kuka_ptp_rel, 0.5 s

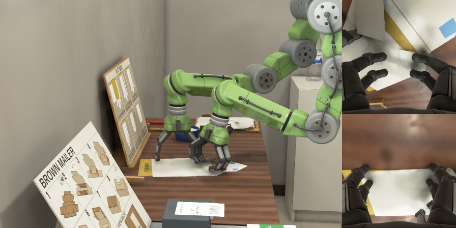R joints -26 15 33 49 41 -120 -121, 531 25 15, 0 1 -100, -99 -14 0, 120, tips 19 -68 146, 18 68 146, -18 68 146, -18 -68 146. L joints -15 -14 16 109 135 120 118, 428 121 10, 24 0 -97, -79 58 -19, 44, tips 18 30 130, 18 -30 130, -18 -30 131, -18 30 130. Torso joints 726. Base. Camera 359 1881 617, 10 -97 -24, -99 -10 0

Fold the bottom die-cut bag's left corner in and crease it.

R: PTP_REL {A1 0.09, A2 0.38, A3 -0.71, A4 -0.29, A5 -0.46, A6 0.86, A7 -0.58}
R: GRIP(119.9)
R: SET_ring({ring_x 0.0, ring_y -1.2, ring_z 0.0})
L: PTP_REL {A1 4.40, A2 -1.94, A3 -1.12, A4 1.04, A5 2.08, A6 -3.51, A7 -1.57}
L: GRIP(43.5)
